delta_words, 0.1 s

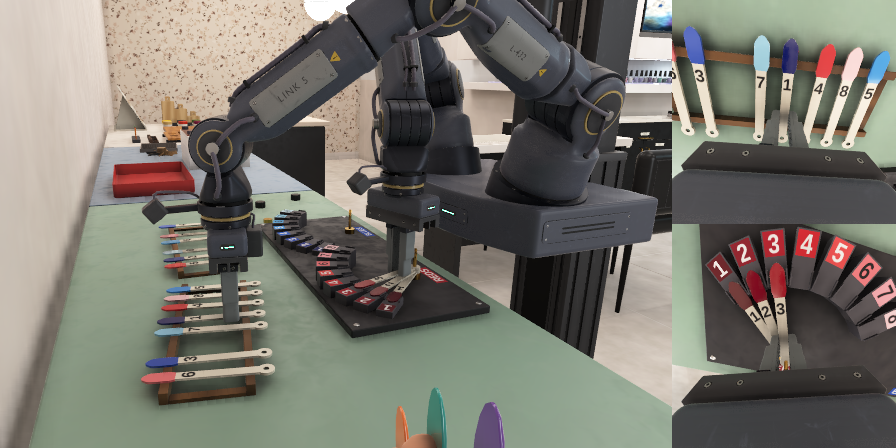R 104 289 775, 0 100 0, -66 0 75, 12. L -140 304 644, 0 100 0, -21 0 98, 12. Base. Camera 330, 0 27 96, 100 -1 0

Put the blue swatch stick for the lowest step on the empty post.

R up 1 tipaway 0 open 15 L right 0 close 12 B500500500
